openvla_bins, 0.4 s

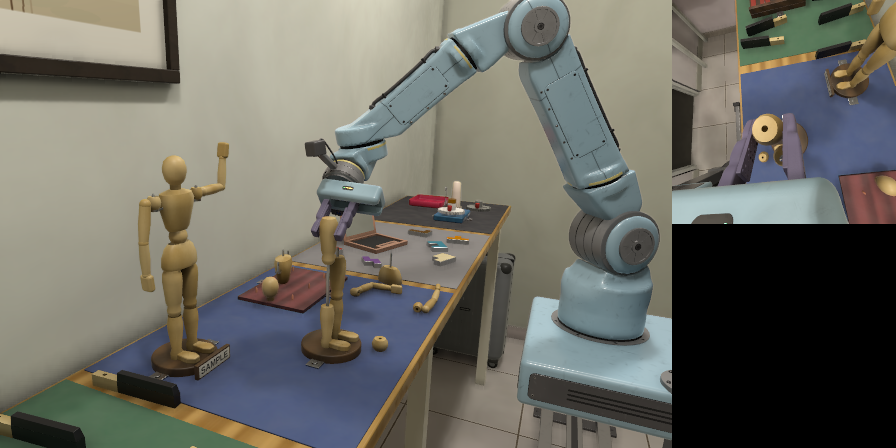R -24 7 770, -35 78 -51, -91 -16 39, 27. Base. Camera 1223, 2 -97 -24

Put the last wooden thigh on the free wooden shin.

127 168 138 128 128 128 0 128 128 128
